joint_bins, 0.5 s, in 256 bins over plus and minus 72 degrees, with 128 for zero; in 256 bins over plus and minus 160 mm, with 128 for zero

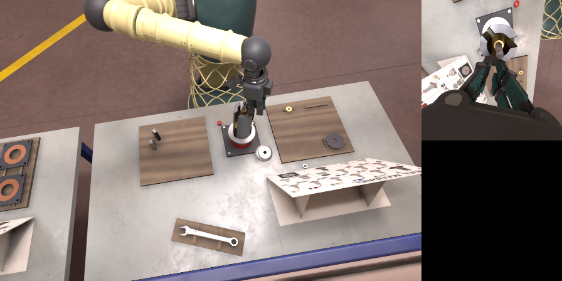R joints 128 25 70 94 -56 -80 1, 728 20 265, 6 11 -99, -87 49 0, 13. Torso joints 509. Base. Camera 1200 -153 993, -46 1 -89, 13 99 -6

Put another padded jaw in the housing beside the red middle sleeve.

128 128 127 129 127 130 128 18 128 128 128 128
